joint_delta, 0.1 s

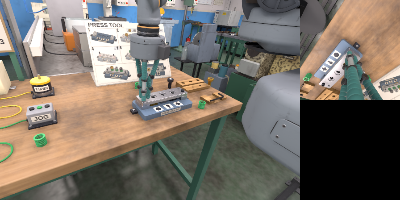R joints -38 25 37 127 -5 19 -166, 476 163 70, 0 0 -100, 11 99 0, 11. Torso joints 843. Camera 49 396 335, 74 -45 -50, -48 -87 7

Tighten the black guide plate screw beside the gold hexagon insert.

R501500501499499501499496
